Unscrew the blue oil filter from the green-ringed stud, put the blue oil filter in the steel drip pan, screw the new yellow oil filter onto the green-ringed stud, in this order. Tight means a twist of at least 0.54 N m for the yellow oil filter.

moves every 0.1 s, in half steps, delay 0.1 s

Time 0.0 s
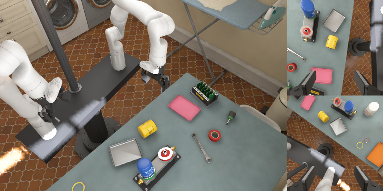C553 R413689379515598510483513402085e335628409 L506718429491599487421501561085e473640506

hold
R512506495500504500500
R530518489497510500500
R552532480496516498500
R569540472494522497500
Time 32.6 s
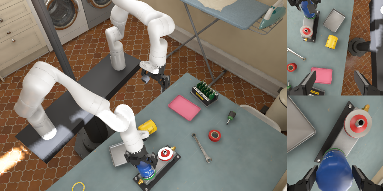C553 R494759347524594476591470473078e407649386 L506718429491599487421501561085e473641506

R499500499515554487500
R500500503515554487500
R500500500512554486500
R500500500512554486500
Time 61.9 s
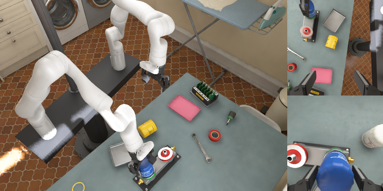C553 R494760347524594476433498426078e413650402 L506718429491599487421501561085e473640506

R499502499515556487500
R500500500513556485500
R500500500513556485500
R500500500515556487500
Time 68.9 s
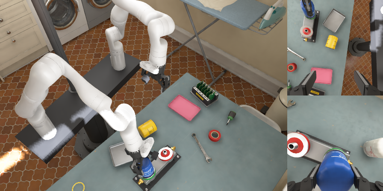C553 R493759347524594475464485408067e410649396 L506718428491599487421501561085e473640507

R499490501485442513500
R499490501485444513500
R499490501487444515500
R499490501487444515500
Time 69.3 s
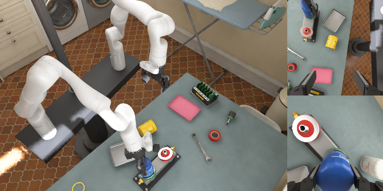C553 R493759347524594475509473404067e409649392 L506718428491599487421501561085e473640507

R499490501487444515500
R499490501487442515500
R500490503487442515500
R499490501488444514500
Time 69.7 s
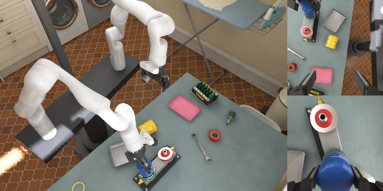C553 R493759347524594475551466421067e407649388 L506718428491599487421501561085e473640507

R500490503488444514500
R499490501487446515500
R500490503487446515500
R500490503487444515500
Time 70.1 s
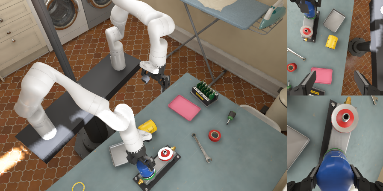C553 R493759347524594476582467454067e406649384 L506718428491599487421501561085e473640507

R500490503487444515500
R497490503487446515500
R498490504487446515500e487504474
R498492504485438516500e481512452
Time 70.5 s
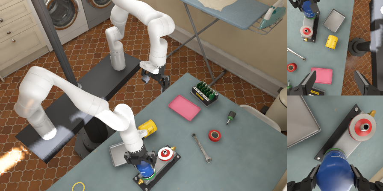C553 R493759347524594476597474496067e404650380 L506718428491599487421501561085e473640507

R498492504484430518500e479520435
R498492504482428519500e481528431
R498492504484432518500e482532433
R498492504485436516500e486536437
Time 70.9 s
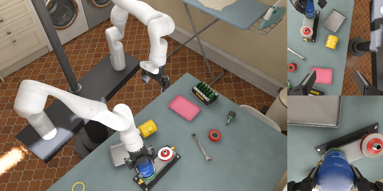C553 R493759347524594475588490547067e401655368 L506718428491599487421501561085e473640507

R498492504485436516500e487540439
R498492504485438516500e491544443
R497492503485440516500e494546446
R497492503487442515500e497548449
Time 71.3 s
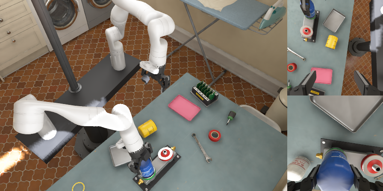C553 R493759347524594475556507583067e399664354 L506718428491599487421501561085e473640507

R497492503491458511500e497536464
R499492501496482504500e498516486
hold
hold
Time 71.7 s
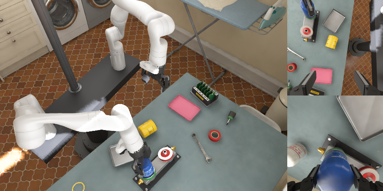C553 R493759347524594476528517594067e399672346 L506718429491599487421501561085e473640507

R499496501500498500511
R500500500
R500502500
R500502500501504499500
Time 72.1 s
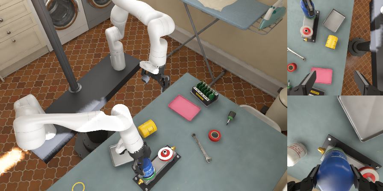C553 R493759347524594476527518595068e399672346 L506718429491599487421501561085e473640507

R500502500507526493500e501480518
R500500500513546488500e501458540
R501498501513554485500e502452550
R500498500513558485500e503454554
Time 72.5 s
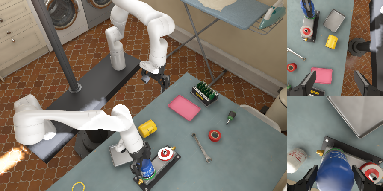C553 R493759347524594476546511588079e399667351 L506718429491599487421501561085e473640506

R500498500516562485500e506456557
R500498500518564484500e506458560
R499500499516564482500e508462563
R500498500516566482500e511466566
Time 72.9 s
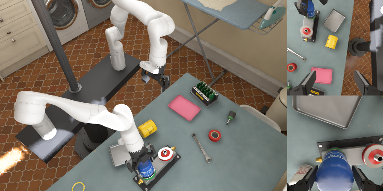C553 R493759347524594476582494557079e401657363 L506718429491599487421501561085e473640506

R500498500518570481500e514470569
R500498500518566481500e514476563
R499500499515558484500e514484554
R500498500513554485500e517488552
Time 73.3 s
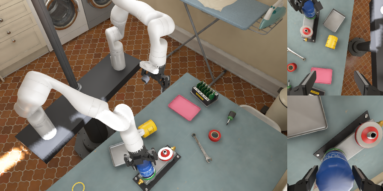C553 R493759347524594476597477506079e404651378 L506718429491599487421501561085e473641506

R500498503515554487500e515492543
R500500500515554487500
R499500499512554486500
R500500500512554486500
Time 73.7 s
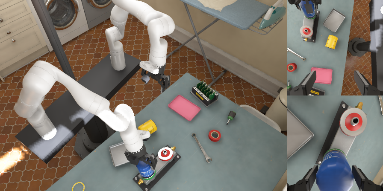C553 R493759347524594476587468462078e407649387 L506718429491599487421501561085e473640506

R501500501513554485500
R499500499515554487500
R499500501515554487500
R501500501513554485500
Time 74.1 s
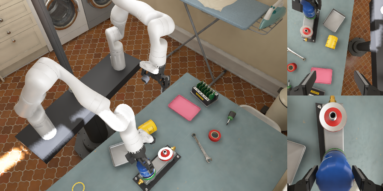C553 R493759347524594476559466426079e408649391 L506718429491599487421501561085e473640506

R500502500513556485500
R500500500515556487500
R500500500515556487500
R500500500513556485500
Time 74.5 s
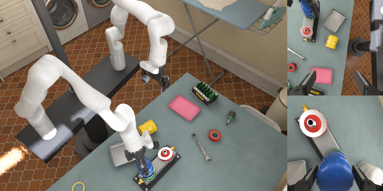C553 R493759347524594476518472406079e410649395 L506718429491599487421501561085e473640506

R500502500513556485500
R500500500513556485500
R500500500515556487500
R499500501515556487500
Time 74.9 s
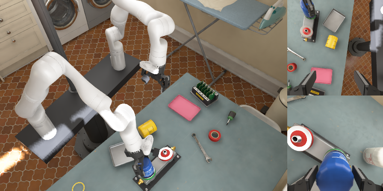C553 R493759347524594476472483406079e411649399 L506718429491599487421501561085e473640506

R500500500513554485500
R500500500513556485500
R500500500515556487500
R500500500515556487500
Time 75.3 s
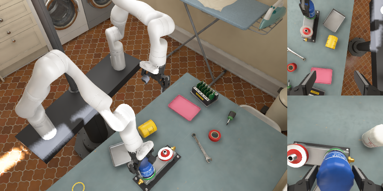C553 R493759347524594476433498426079e413650403 L506718429491599487421501561085e473640506

R500502500513556485500
R500502500513556485500
R500500500515556487500
R500500500515556487500
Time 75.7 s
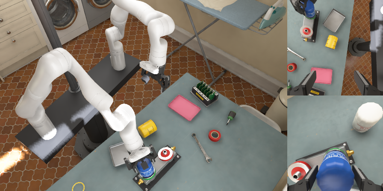C553 R493759347525594476408514463078e415651407 L506718429491599487421501561085e473640506

R500500500515556487500
R500500500515556487500
R501498499513554485500
R501500501512554486500e514510525
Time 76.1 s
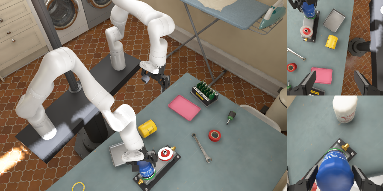C553 R493759347524594476404527508079e417652410 L506718429491599487421501561085e473640506

R499502501513554488500e514512525
R500500500515554487500e512510519
R500500497513556485500
R501502501513554485500
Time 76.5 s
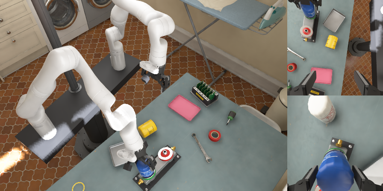C553 R493759347524594476420533550079e420654415 L506718429491599487421501561085e473640506

R499502501515554487500
R499500499515554487500
R503500500515554487500
R500500500515554487500e519520526
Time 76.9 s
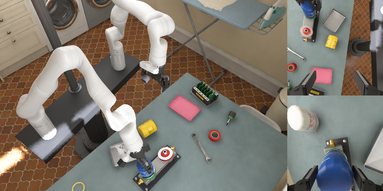C553 R493759347524594476453533582078e422656419 L506718429491599487421501561085e473640506

R499500499513558485500e529532541
R500502500516562485500e537546547
R501500501518564484500e542554546
R501500499515562484500e541558542
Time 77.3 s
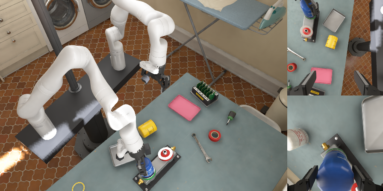C553 R493759347524594476499525597079e428663427 L506718429491599487421501561085e473640506

R500502500515560484500e539560537
R500502500516558485500e538564530
R499502499515552487500e533558521
R501502499507530493500e519534509
